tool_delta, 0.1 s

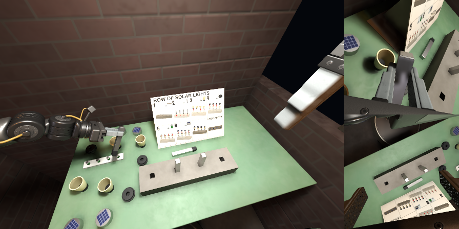R 208 130 111, -20 98 -8, -98 -21 -4, 110. L -247 473 350, 73 59 33, 60 -34 -72, 19. Base. Camera 662, 0 71 70, 100 0 0

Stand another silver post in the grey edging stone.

R500500500 L499542508490512514481
